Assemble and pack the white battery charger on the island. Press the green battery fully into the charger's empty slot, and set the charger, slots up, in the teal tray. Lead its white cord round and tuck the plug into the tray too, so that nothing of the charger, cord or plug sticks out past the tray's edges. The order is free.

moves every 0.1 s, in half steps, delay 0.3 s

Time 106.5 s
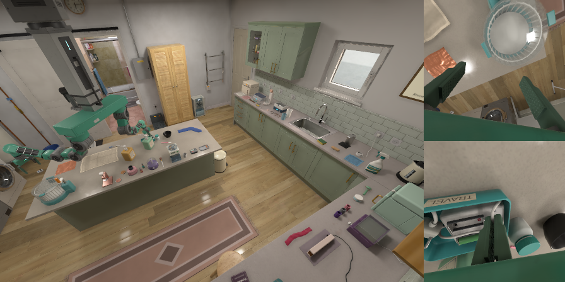C539 R266855709531595494559485579003e258764624 L070776495500600500475500403104e162733495

R483490480456488488500e476478581
R487492482466492488500
R493494488481496492500
hold
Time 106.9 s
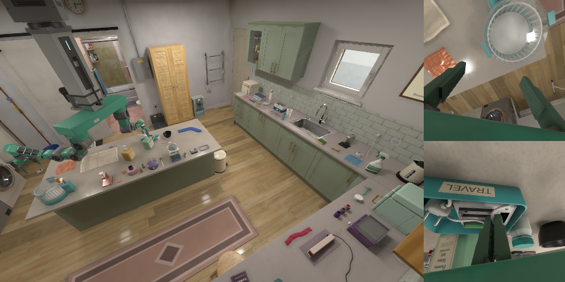C539 R262853704543583465545514588003e252758645 L070776495500600500475500403104e162734495

hold
hold
hold
R498502501500500500511
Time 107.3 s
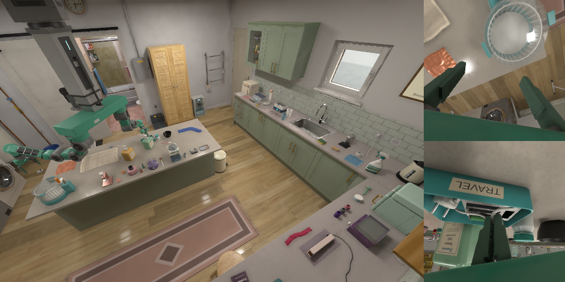C539 R261852702548577457543522587003e250757649 L070776495500600500475500403104e162734495

R500502500
hold
hold
hold
hold
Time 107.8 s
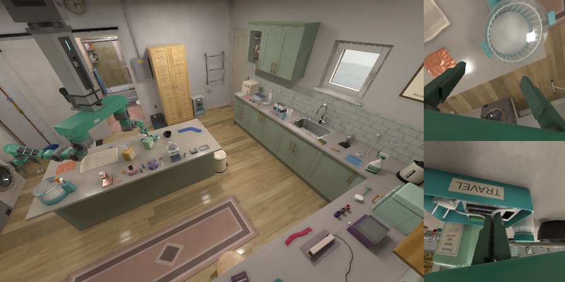C539 R261852702548577457543522587003e250757649 L070776495500600500475500403104e162734495

hold
hold
R498494504
R492486509
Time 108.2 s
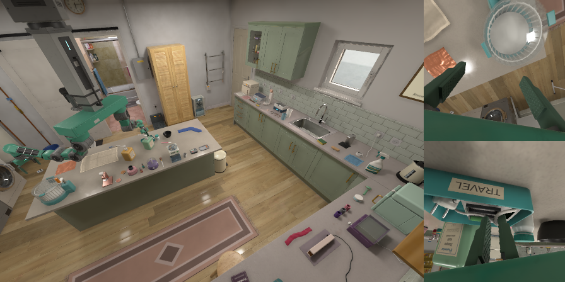C539 R261852702548577457543522587014e250757649 L070776495500600500475500403104e162734495

R486476515
R479468518
R479464518502502503540
R479462516506504505540
R486464505514508512540
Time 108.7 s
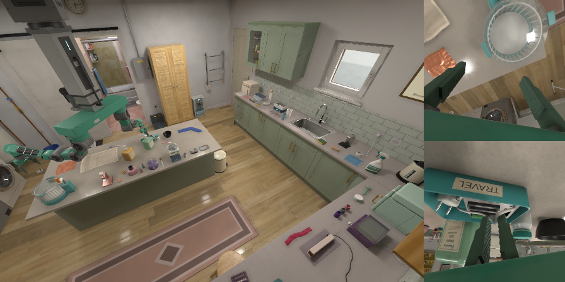C539 R259849704548577457543522587014e250756650 L070776495500600500475500403104e162734495

R489462496524514519540
R495462486534518525540
R495456484539520528540
R495450486541522532540
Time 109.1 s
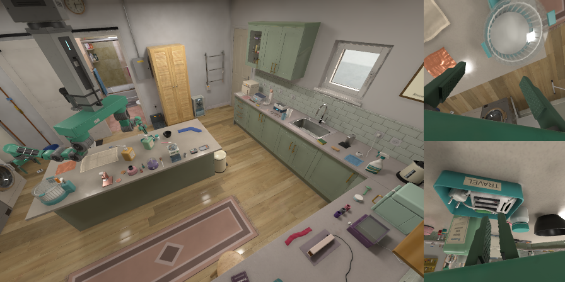C539 R255841707542582461545519587014e250754648 L070776495500600500475500403104e162734495

R493448488542524533540
R495450486541524532540
R496460488532520526540
R497472492522512519540
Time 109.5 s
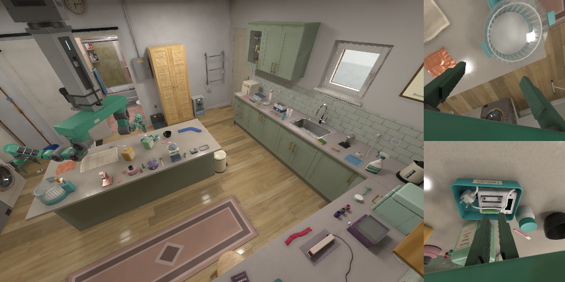C539 R254832704518596481555506584015e257755627 L070776495500600500475500403104e162734495

R498486497512506509538
hold
hold
hold
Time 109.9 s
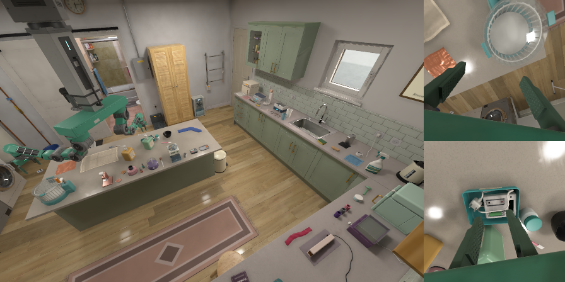C539 R254824702500600500564500577050e260756608 L070776495500600500475500403104e162734495

hold
hold
hold
hold
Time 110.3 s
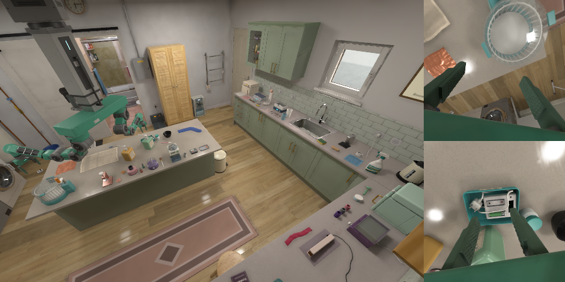C539 R254824702500600500564500577058e260756607 L070776495500600500475500403104e162734495

hold
hold
hold
hold
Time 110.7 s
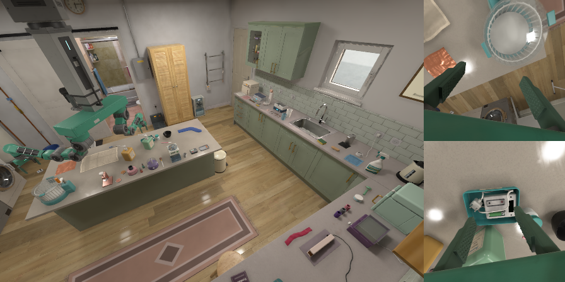C539 R254824702500600500564500577070e260756608 L070776495500600500475500403104e162734495

hold
hold
hold
hold
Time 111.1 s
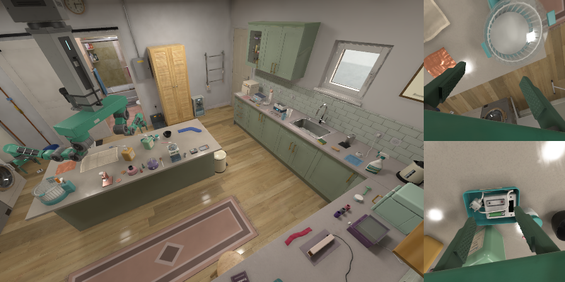C539 R254825702500600500564500577070e260756608 L070776495500600500475500403104e162734495

hold
hold
hold
hold
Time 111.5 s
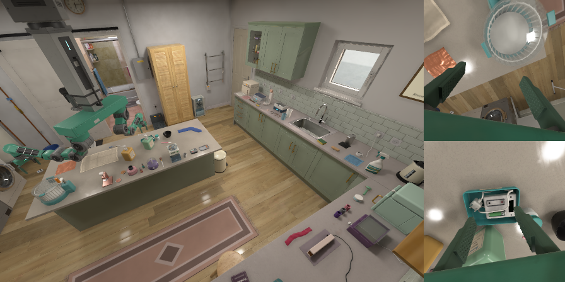C539 R254824702500600500564500577070e260756608 L070776495500600500475500403104e162734495

done
